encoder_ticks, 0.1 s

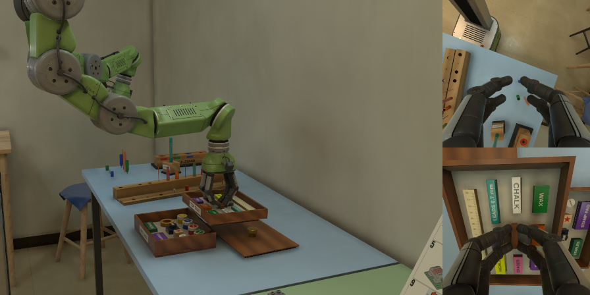R joints -10 -3 43 52 36 -112 -135, 508 -125 100, 0 -1 -100, -100 -2 0, 5, tips 18 -13 146, 18 8 146, -18 8 146, -18 -14 146. L joints 48 10 58 33 104 151 -5, 344 562 240, -31 -4 -95, -32 95 6, 11, tips 18 13 147, 18 -14 147, -18 -26 147, -18 28 147. Torso joints 828. Base. Camera -34 -1438 572, 38 90 -21, 92 -38 1
1938,2011,2539,2636,2460,776,515,5,18,-13,146,18,8,146,-18,8,146,-18,-14,146,2592,2160,2711,2418,3235,3771,1988,11,18,13,147,18,-14,147,-18,-26,147,-18,28,147,828,0,0,2048

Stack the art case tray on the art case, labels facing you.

1926,1960,2565,2673,2462,766,532,0,18,14,130,18,-30,119,-18,-28,120,-18,26,119,2593,2160,2710,2419,3235,3770,1987,11,18,12,147,18,-14,147,-18,-26,147,-18,27,148,828,0,0,2048
